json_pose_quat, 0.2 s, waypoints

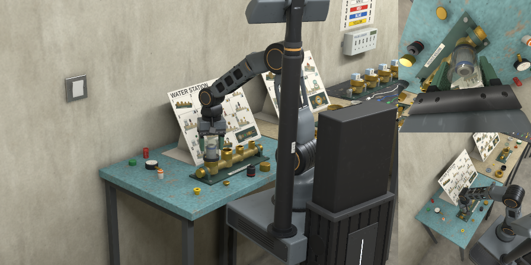R 408 94 121, 0 0 -100, 39 92 0, 58. Camera -1162 1212 885, 78 -53 -35, -56 -83 0
{"arm": {"position": [0.408, 0.094, 0.121], "rotation": [0.002, 0.202, 0.979, 0.001], "gripper": 0.058}}

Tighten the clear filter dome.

{"arm": {"position": [0.408, 0.094, 0.122], "rotation": [-0.002, 0.410, 0.912, 0.003], "gripper": 0.050}}
